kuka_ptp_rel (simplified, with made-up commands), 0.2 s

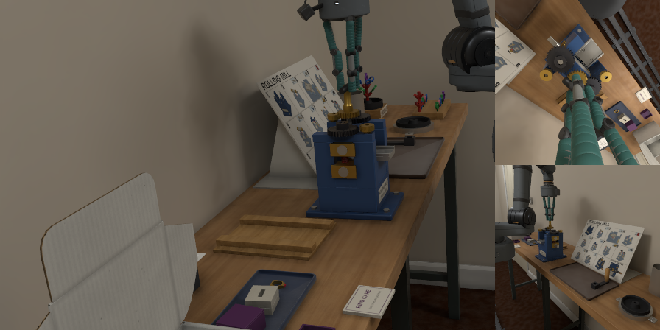R joints 22 -57 2 101 -28 92 98, 437 99 271, 0 -1 -100, -100 1 0, 21. Torso joints 743. Base. Camera 82 1393 511, 41 -87 -28, -91 -39 -12

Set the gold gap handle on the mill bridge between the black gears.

PTP_REL {A1 0.18, A2 -0.19, A3 0.10, A4 1.03, A5 0.59, A6 -1.48, A7 0.61}
GRIP(12.7)
